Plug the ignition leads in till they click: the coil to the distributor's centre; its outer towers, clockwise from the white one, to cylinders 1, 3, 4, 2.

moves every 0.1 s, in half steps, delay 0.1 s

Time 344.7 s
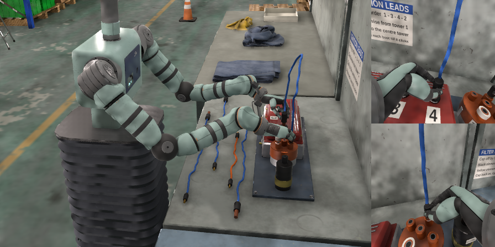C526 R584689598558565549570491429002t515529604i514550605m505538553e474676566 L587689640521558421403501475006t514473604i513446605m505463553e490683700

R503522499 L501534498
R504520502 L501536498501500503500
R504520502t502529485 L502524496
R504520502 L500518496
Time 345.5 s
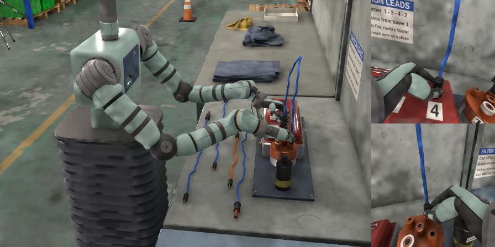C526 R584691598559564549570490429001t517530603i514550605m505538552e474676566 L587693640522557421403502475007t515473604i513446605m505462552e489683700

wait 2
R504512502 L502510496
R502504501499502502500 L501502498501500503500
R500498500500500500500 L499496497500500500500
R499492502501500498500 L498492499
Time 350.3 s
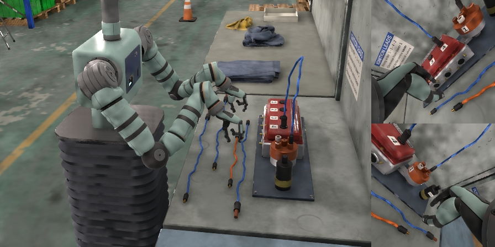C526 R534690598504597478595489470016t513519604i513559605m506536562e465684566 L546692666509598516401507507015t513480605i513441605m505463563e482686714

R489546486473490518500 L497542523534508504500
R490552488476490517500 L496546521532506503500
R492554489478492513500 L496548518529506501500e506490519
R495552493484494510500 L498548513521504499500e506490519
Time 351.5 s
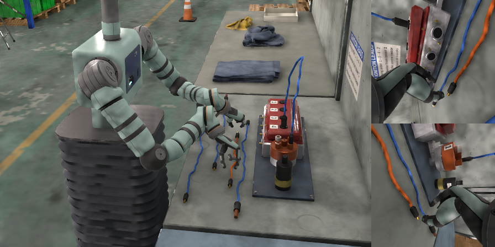C526 R530714594491586450598500482016t513519604i513559605m506536562e464683562 L545714674509586550401500517015t513480605i513441605m505463563e483684721

R499528497 L498528499
R499540493 L500538504
R496544489 L500542509
R496538487 L500538513
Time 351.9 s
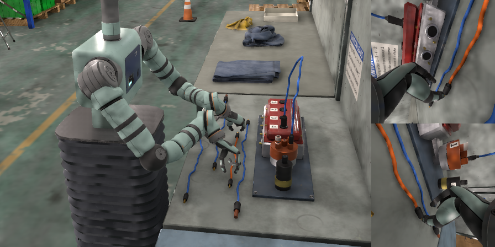C526 R531721593491586450598500482016t513519604i513559605m506536562e464683561 L545721675508586550401500517015t513480605i513441605m505463563e482684722

R495526484 L500528513e504492515
R495516488500500500500 L499516511
R496508494e505494494 L499506506
L498502504
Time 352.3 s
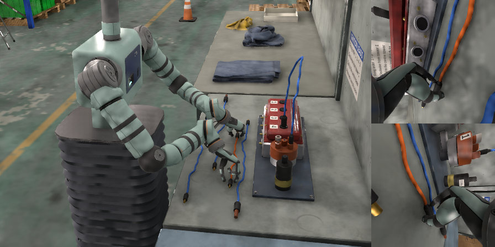C526 R530727590491586450598500482016t513519604i513559605m506536562e463683559 L545727677509586550401500517015t513480605i513441605m505463563e482683724

hold
R498498499
Rt500502500i500497500 Lt500495500i500503500
Rt500505500i500495500 Lt500493500i500505500
Ri500495500 Li500505500
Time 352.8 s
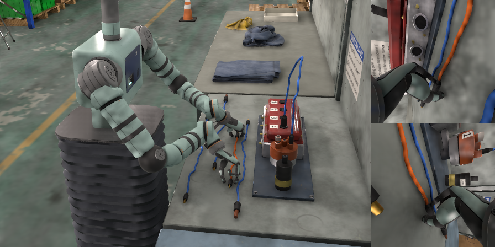C526 R530727590491586450598500482015t513520604i513558605m506536562e464682558 L545727677508586550401500517013t513479605i513442605m505463563e482683724

Ri500495500 Lt500494500i500505500
Rt500503500i500495500 Lt500494500i500506500
Rt500503500i500494500 Lt500494500i501506500
Rt500503500i501494500 Lt501497499i501503499
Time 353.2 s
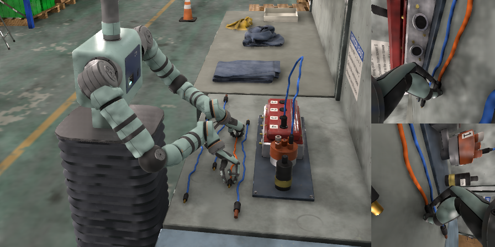C526 R530727590491586450598500482008t513524604i513553606m506536562e464682558 L545727677508586550401500517005t512473605i513447606m505463563e482683724

Rt500504500i500499499 Lt501492497i501509497m500500498
Rt500504499i501494498 Lt502486495i502514495m500500497
Rt501509497i502489496m500500498 Lt502484494i503515494
Rt501514495i503484494m500500497 Lt502484494i503516494m500500497
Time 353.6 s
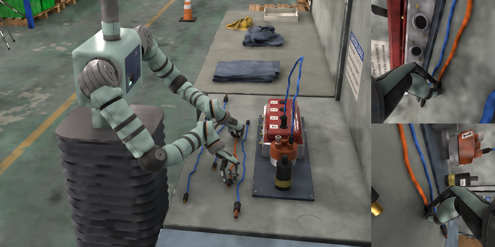C526 R530727590491586450598500482005t513526605i513551606m506536562e464682559 L545727677508586550401500517003t513471605i513448606m505463561e482683724

Lm500500497
Rm500500497
Rm500500497 Lm500500497
hold
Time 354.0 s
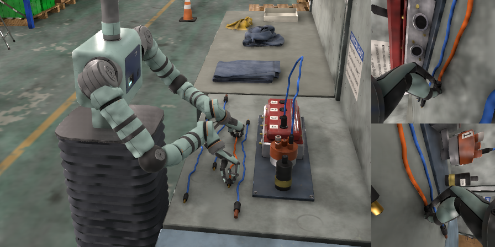C526 R530727590491586450598500482004t513526604i515549605m506536559e464682558 L545727677509586550401500517003t513471604i514449605m505463558e482683724

R498494499502500501500 L498494499
R498474499510500498500t502514496m500500497 L499474502491500500500m500500498
R497452496520500496500 L500452504480500504500
R498430495527500496500 L500430504472500506500
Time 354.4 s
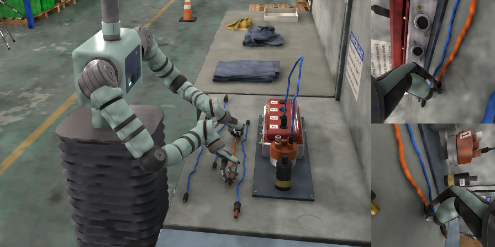C526 R530725590491587452598500482004t513527604i515549605m506536557e463682557 L546725677508587548401500517003t513471604i514449605m505463556e482682725

R503412495532500494500t503514496m500501498e493488465 L503412499466500505500m500499498e504480531
R504404496537500494500e498486468 L507402495463500506500e512478526
R506404496537500494500e499488475 L510402494463500506500e516480517
R504406496537500494500e501490480 L506406492465500507500e513482513
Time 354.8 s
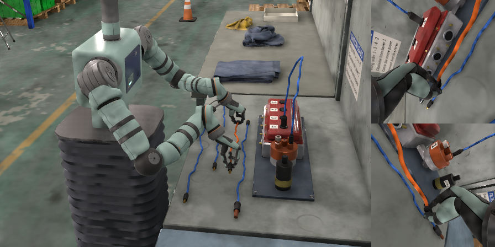C526 R531708590495597475598500482004t513527604i515549605m506537554e461680550 L546708677504597525401500517003t513471604i514449605m506462553e482679732

R501410494535502493500e500490482 L501412485466500505500e515484505
R506428479531506491500 L502430461467494504500
R514446462528510489500 L504452435469490500500
R521458454529514487500 L504462424470488498500
